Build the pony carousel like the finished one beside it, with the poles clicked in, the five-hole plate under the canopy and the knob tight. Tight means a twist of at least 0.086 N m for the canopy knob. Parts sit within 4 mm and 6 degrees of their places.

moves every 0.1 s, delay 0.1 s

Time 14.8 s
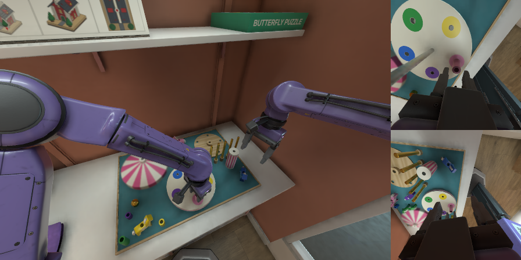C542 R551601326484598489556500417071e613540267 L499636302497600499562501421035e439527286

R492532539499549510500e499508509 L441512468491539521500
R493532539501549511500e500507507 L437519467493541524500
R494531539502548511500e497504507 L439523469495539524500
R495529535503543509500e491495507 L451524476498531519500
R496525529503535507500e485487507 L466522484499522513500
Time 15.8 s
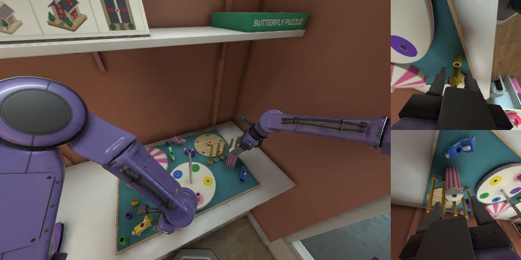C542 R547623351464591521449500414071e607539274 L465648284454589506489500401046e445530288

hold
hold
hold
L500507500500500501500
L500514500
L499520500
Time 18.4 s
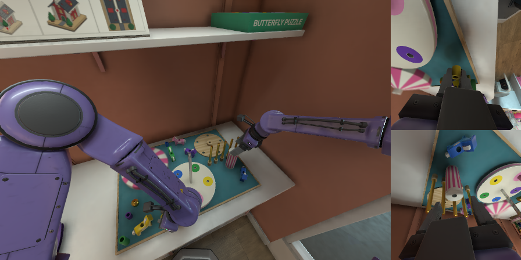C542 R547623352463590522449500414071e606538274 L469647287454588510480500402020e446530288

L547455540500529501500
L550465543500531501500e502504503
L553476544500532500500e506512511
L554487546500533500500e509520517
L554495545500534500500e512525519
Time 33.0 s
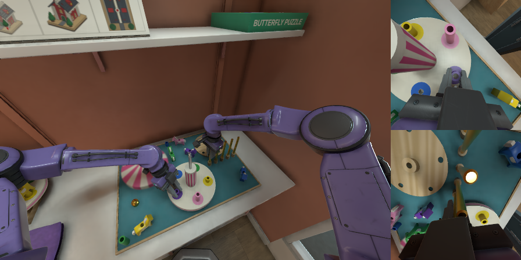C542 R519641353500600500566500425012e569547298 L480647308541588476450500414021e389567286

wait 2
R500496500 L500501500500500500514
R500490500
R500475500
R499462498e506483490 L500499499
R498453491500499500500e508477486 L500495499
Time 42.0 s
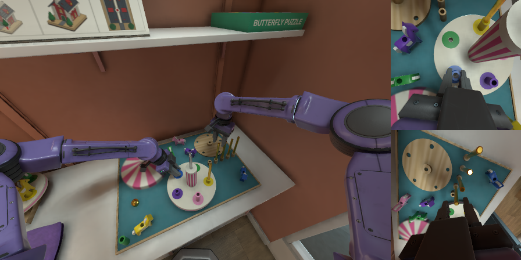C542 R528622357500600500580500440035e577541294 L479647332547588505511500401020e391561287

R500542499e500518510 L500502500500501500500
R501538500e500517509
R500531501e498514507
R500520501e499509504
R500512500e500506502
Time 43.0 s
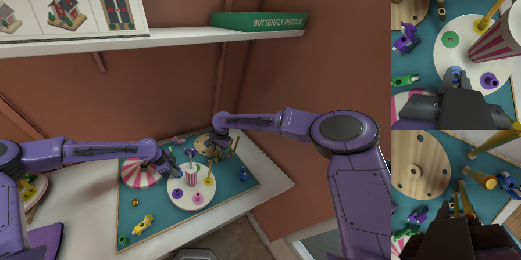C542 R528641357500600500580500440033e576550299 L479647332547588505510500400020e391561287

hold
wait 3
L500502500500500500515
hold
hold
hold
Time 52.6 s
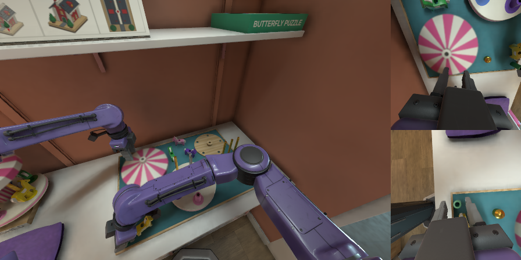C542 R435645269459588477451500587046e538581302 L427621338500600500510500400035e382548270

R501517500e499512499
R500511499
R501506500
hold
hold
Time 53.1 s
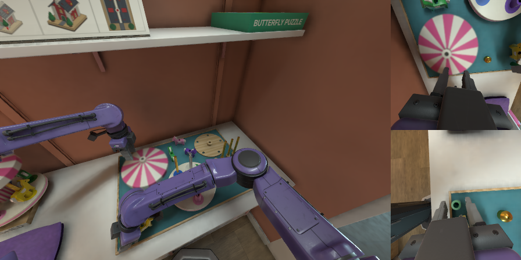C542 R435651269458588477451500587046e538585301 L427621338500600500510500400035e382548269

R500499500500500500468
hold
hold
R500500500
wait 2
R500500500500500500490
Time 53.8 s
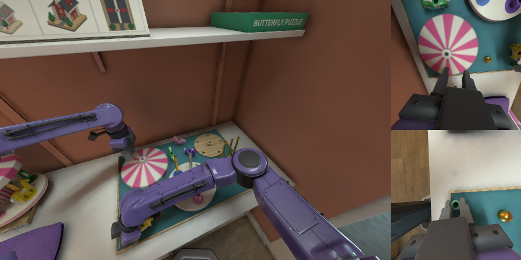C542 R435651269458588477451500587021e538585301 L427621338500600500510500400035e382548269

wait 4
R500496500
R501490500
R501477501
R502464503e504481502 Le500500500
R505452512500501500500e510477504 Le500500500
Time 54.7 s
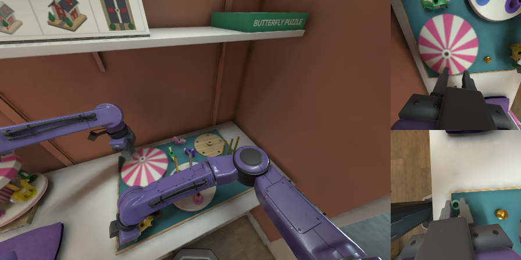C542 R436646269458588477452500587021e538583302 L427621338500600500510500400035e382548269

R509448522500503500500e515476504
R513449533500504500500e522477505
R516452539500505500500e523479504
R519454542500505500500e527482504
R521457542500505499500e525483502
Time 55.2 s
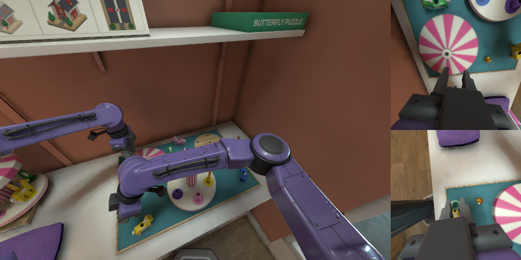C542 R441623282457588480456499590021e546572304 L427620338500600500510500400035e382548269

R522456541500506500500e525483501
R524458541500506500500
R528463543500507500500
R532471545500507499500
R536482546500507500500e530497499 L502501497500499501500
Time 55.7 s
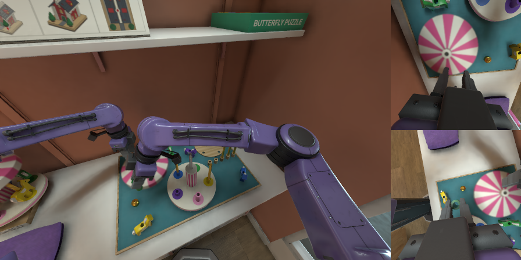C542 R452604301455588484465499594021e558564304 L427621338500600500510500400035e382548269

R538492546500507500500e531504499 L504502492500497502500
R541499545500507500500e534508498 L509506481500494503500
R544500543500508499500e531506497 L515509469499491504511
R547500540500508499500 L521512457499488506500
R548500538500508500500 L524514451498486507500e506487497
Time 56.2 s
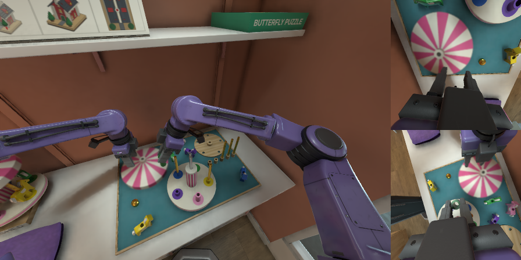C542 R470601322454588489477500597021e573565303 L431623330496600499518500402046e382547268

R551502536500508500500 L526515447498485508500e510485501
R552506534500507500500 L526516447497485508500
R548517530500507499500 L526516446496485507500
R541529524500506499500e525518492 L526516446496484507500
R528542515 L526515446496484507500
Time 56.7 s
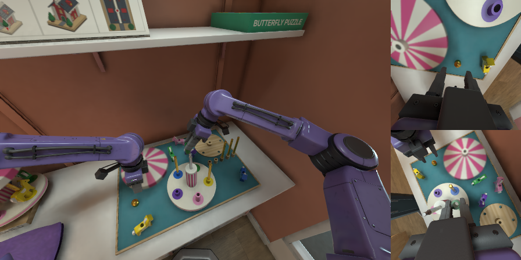C542 R493605338453588494488500599021e589568300 L443630306485599493541500409046e387539269

R515549508500502500500 L525515448496485506500e532483517
R505554503 L522514455496487505500e529489517
R501554501 L517513463496490504500
R499550500 L511509477497493502500
R500544499e500521499 L507505488
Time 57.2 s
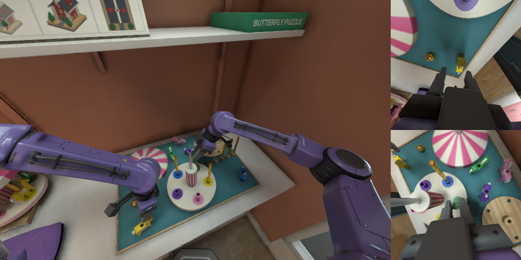C542 R498628341453588495491500600021e594579298 L453637285478596484559501419046e401531276

R500531499e501517498
R500519499
hold
hold
hold
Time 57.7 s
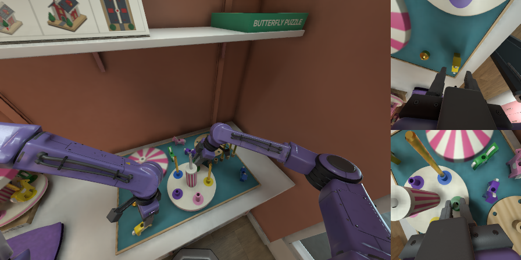C542 R498639341453588496491500600021e594586298 L454638284478596483560500420046e404531277

R500503500 L500506500500498500500
R500506500 L500512500501496500500
R500508500 L499520500
R500507501 L500524500
L500524500e508513517
R500502500 L500521500
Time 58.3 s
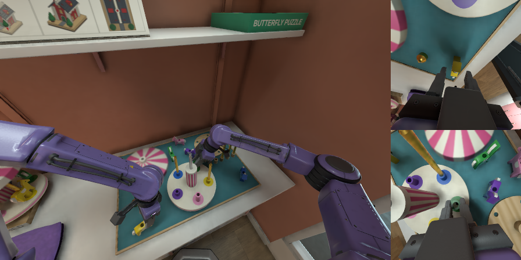C542 R498641341453588496491500600021e594587298 L454644284479596483563500422046e407533281

L500514500500500500500
L500509500
L500504500
hold
hold
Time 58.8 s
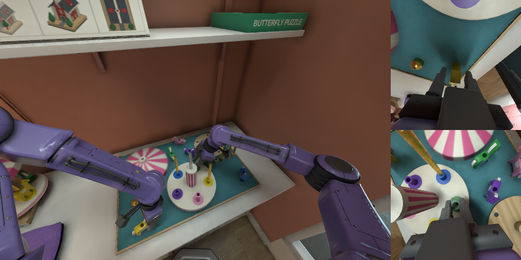C542 R498641341453588496491500600021e594587298 L454650284478596483563500422046e409536286

L500500500500500500468
hold
hold
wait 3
R500500500500500500514 L500496500500500500490
L501490500
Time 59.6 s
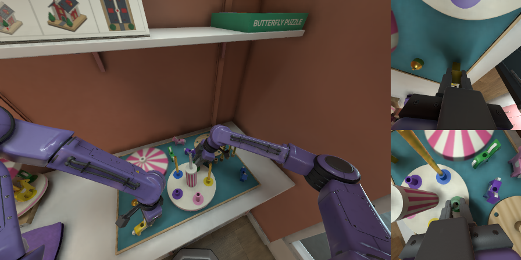C542 R498641341453588496491500600021e594587298 L454651284478596483563500422021e409536286

L507476501500498500500
L514463502500496500500e497483482
R500496500 L526454505500491500500e504480483
R501491500 L535452508500488500500e512481487
R506479502500500498500 L542453511499485500500e521481492
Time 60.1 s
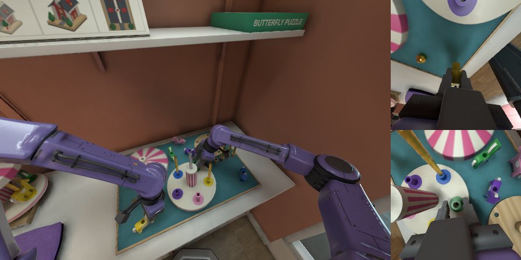C542 R498641341453588496491500600035e594587298 L459639285480596482567501426021e408530280

R513467506500500496500 L545454514499484500500e525483494
R523457511501500493500 L546455516500483500500e526485495
R532455515501500490500 L544455518500483500500
R540457519501500488500 L542454521500483499500
R545462522501500487500e501473498 L541454524500483499500
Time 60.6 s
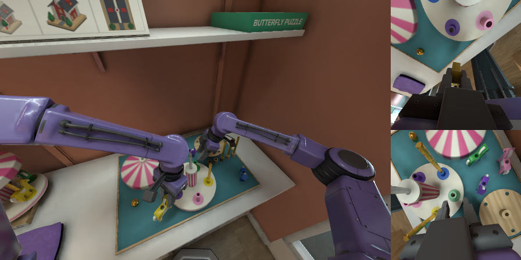C542 R506627345460592497491500600035e596577297 L478617291484596478583501445021e419522277

R551473525501500485500e500478498 L542457528500482499500
R555483526501500483500e499483498 L542462531500481500500
R558493528501500482500e498487499 L542472537500480500500
R557498527501500483500e497490500 L541484543500479500500
R550503524501500485500e497495501 L539495548500478500500
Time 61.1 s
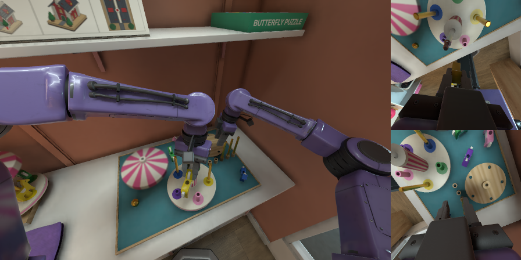C542 R529614356482598499491500600035e596567296 L497598305492596474596501471021e434519277

R541504520501500487500 L537502551500478499500
R526504513501500491500 L531505548501480499500
R513502507 L524507542501483499500
R504501502 L514507527501489500500
L506507515501494500500
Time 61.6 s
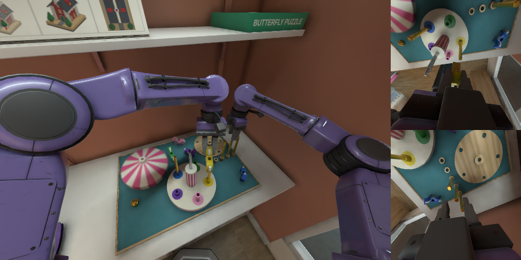C542 R545616364499600500491500600035e595566296 L512598326501596472600500502021e451528286

L502507506
L500506502
L500504500
L500503500
L500501500
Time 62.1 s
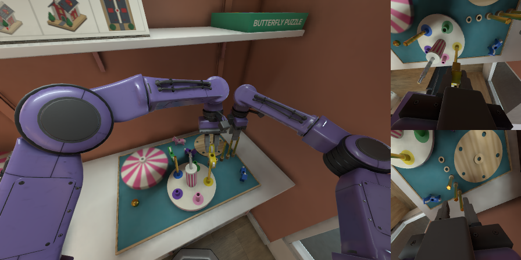C542 R545616364500600500491500600035e595566296 L514601330502596473600500508021e454531288

hold
hold
R501507500 L499504499
R501515500500500499500 L499509498
R501526500 L499515498
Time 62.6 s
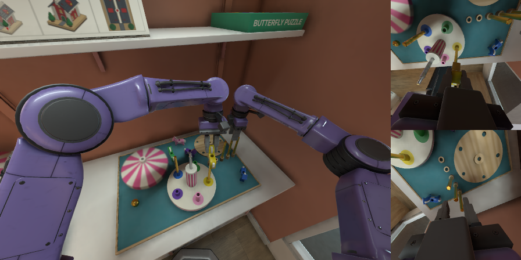C542 R546617364500600500491500600035e595566297 L514602330502596473600500508021e454531288

R500533500 L499517499
R500539500e503519500 L500516500
R501542500e502522501 L500514500
R501538500e502520500 L500514500
R500530500e500515501 L500515500
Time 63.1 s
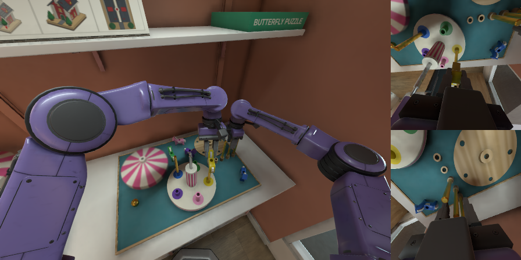C542 R546633364501600500491500600035e595573297 L514609329502596473600500508021e454533289

R499520500 L500520500
R499512500500500500472 L500527500e500510508
R500506500 L499535500e501513510
L500541499e502516511
L500542500
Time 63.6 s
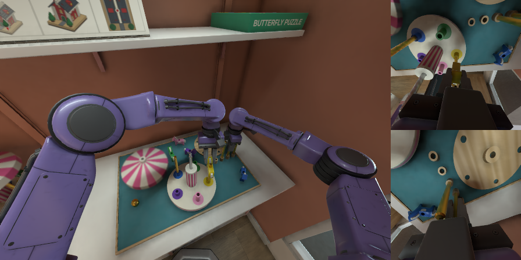C542 R546641365501600500491500600012e595577298 L514621330502596473600500508021e454537292

L500540500
L500533500
L500526500
L500518500
L500511500
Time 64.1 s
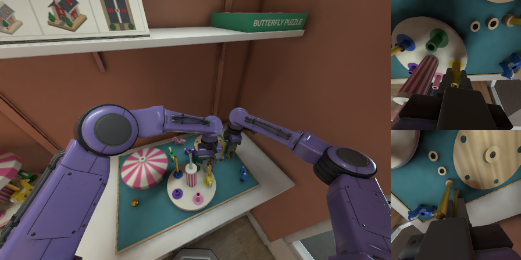C542 R546641365501600500491500600011e595577298 L514637329502596473600500508021e457544296

L500505500
L500502500
hold
hold
L500501500500500500514
hold
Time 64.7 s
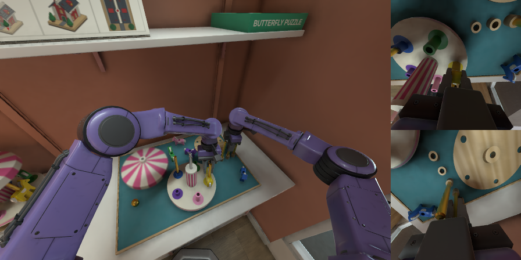C542 R546641365501600500491500600011e595577298 L514639330502596473600500508021e457545297

hold
hold
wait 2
R500500500 L500498500
R500496500 L500494500
R500484500 L500485500
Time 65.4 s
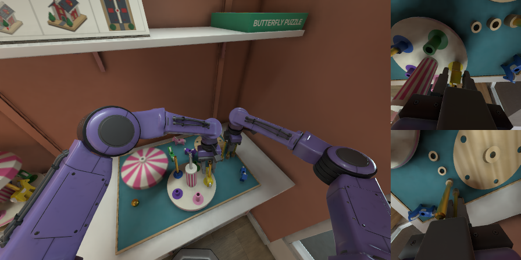C542 R546641364501600500491500600011e595577297 L514639329502596473600500508035e457545297

R500467499 L500475500
R500452499e501481498 L496471503500499500500
R500443499 L490477507500498500500
R500440500 L480487516500496500500
R499438501 L469495524500494500500
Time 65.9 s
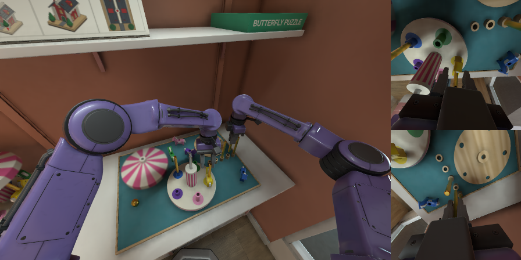C542 R546623364500600500491500600011e596571297 L512629331502596473600500509035e455541295

R496442499e492473498 L459499532500492500510
R490447496500501500500e490476499 L454501535500490500500e474508509
R479460490500503500500 L453503536500490500500e475512511
R465475483500505500500 L453505537500490500500
R453489477500506500500 L453509536500490500500
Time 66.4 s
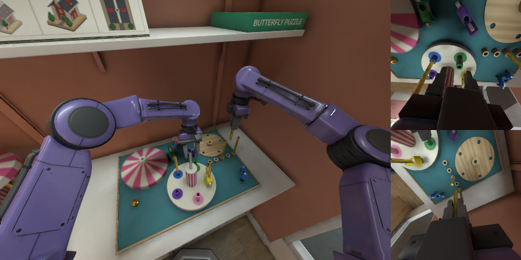C542 R541599362500600500493500600011e592558296 L493628346506596473597500523045e445542298

R445496473500507500500e481488504 L453512537500490500500
R443502471500507500500e479491505 L453513537500490500500
R442507471499507500500e475493506 L454514537500490501500
R444514472499507501500e474496507 L457514533500491501500
R446521474500507501500e473500508 L464513528501493500500
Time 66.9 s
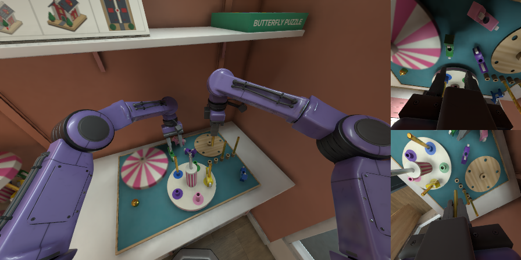C542 R516599349501600500504500600011e583552298 L471634363511596474592500538045e437552302

R454526477500506501500e477504507 L474510520501495500500
R467529483500504500500e482508507 L486506512
R481529490e490511506 L495502505
R492528496500501501500e497513505 L500500502
R498522499e502511503
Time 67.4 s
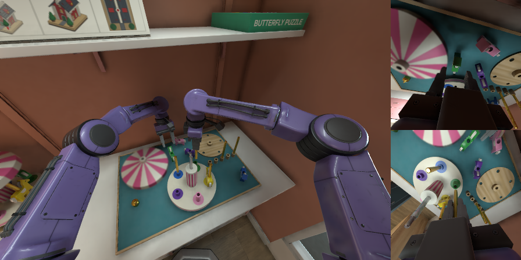C542 R500611341501600500511500599011e573554301 L462637370512596475590500544045e435561305

R500514500
R500506500
R500503499
hold
hold
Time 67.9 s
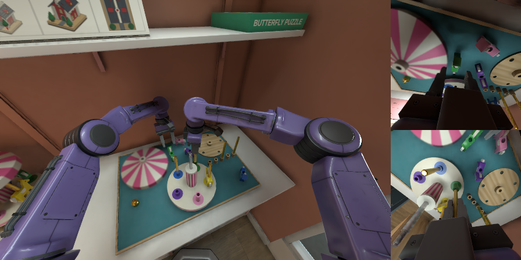C542 R499616341500600500512500599011e573557302 L462637370512596475590500544045e435561305

hold
R499503501 L500506500
R499507501 L499512500500499500500
R499509501 L499520500
R500510500 L500523501
R500511500 L500524500
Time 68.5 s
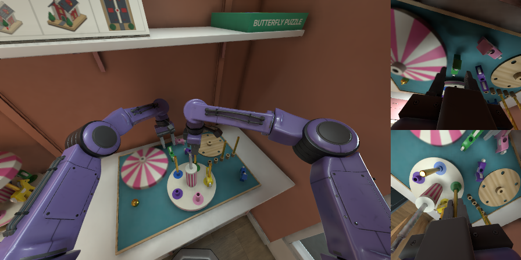C542 R499618341500600500512500599011e573558302 L462641370512596475590500544045e435563306

R501514499 L500521500
R501519500 L500515499
R501523500e502514503 L500509500500500500468
R501522500e502515503
R501519499
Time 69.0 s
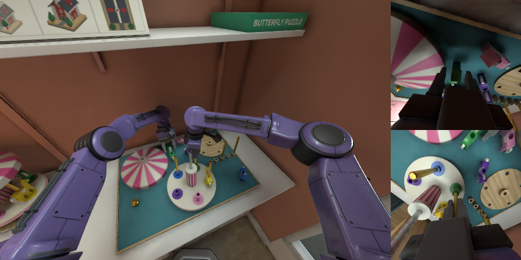C542 R499626341500600500512500599011e573562303 L462650370512596475590500544040e436568306

R501514500
R500512500
R500511500
R500512500
R500512500
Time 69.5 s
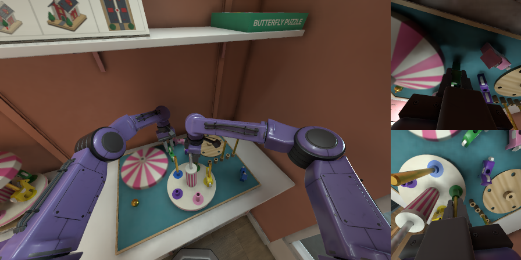C542 R499633341500600500512500599012e573566304 L462650370512596475590500544021e437569307

R500511500
R500513499
R500515500 L500501501
R500516500
R500513500
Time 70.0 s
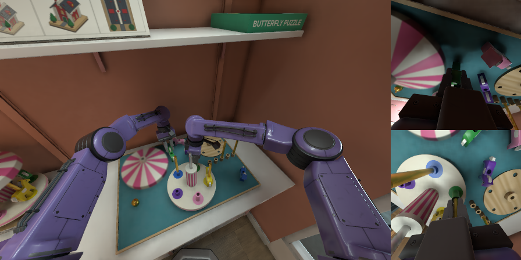C542 R499635342500600500512500599012e573567305 L462650370512596475590500544021e436569307

R501507500
R501502499
R501499499e501501500
R501496499
hold
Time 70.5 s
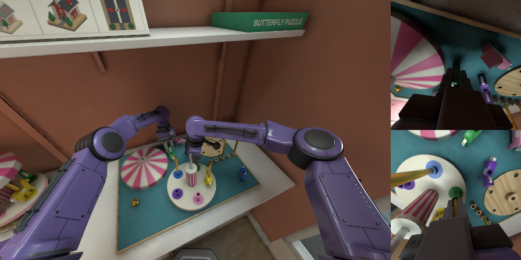C542 R499635341499600500512500599011e574567304 L462650369512596475590500544021e437569307

hold
R500496500
hold
hold
R500497500500500500514
R500498500
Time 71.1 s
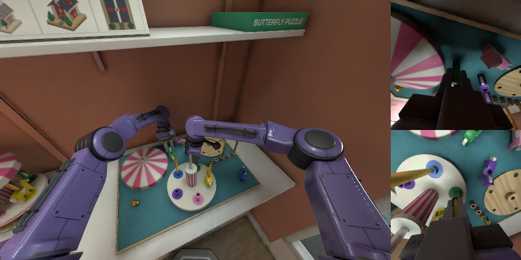C542 R500635341500600500512500599011e574567304 L462650370512596475590500544021e437569306

R500500500
hold
hold
hold
R500500499
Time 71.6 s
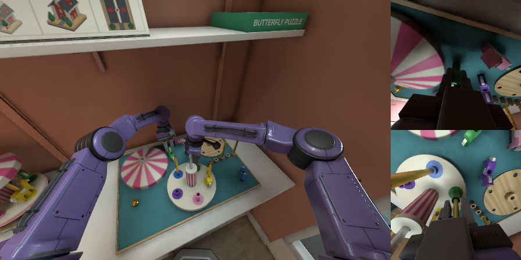C542 R499635341500600500512500599025e574567304 L462650370512596475590500544021e437569306

R500497499
R500491500
R500478500
R500466500e501485497
R500455500 L500496500
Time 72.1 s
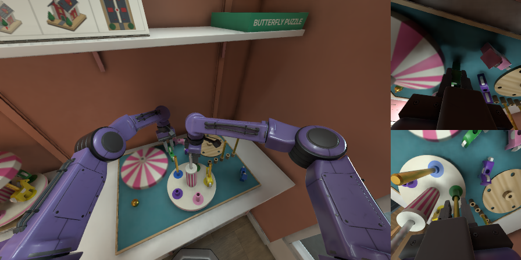C542 R499630341500600500512500599025e574565303 L462650370512596475590500544021e437569306

R501452500 L501490500
R505458502500501500500 L502475498500498500500
R511470505500502500500 L506461495500496500500
R524484512499504500500e513496496 L512448490500491500500
R537493519499506500510e520502496 L519444484500486500500
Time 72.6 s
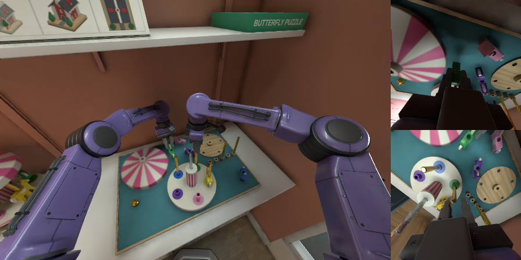C542 R502612342500600501513499599025e575555301 L463640369513596476588500547021e436563305

R548500524500508500500e526506495 L523442480500482500500
R553502526500509499500e527506493 L525442478499480500500
R554505526500509499500e526508493 L526442477499479500500
R552508525500508499500e523509494 L526443477499479500500
R545510522500507500500 L527448476499479500500
